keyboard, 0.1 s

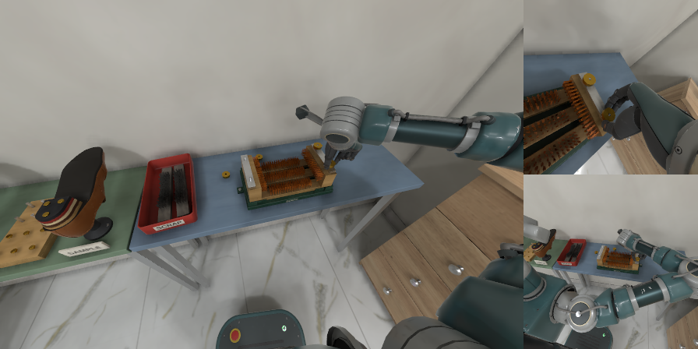R 213 383 390, -2 100 0, 69 1 72, 21, tips 15 29 124, 24 65 124, 6 66 125, -10 43 56, -22 42 51. Base. Camera 1299, 0 75 67, 100 0 0

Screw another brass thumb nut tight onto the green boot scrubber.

> d1 e11 x15
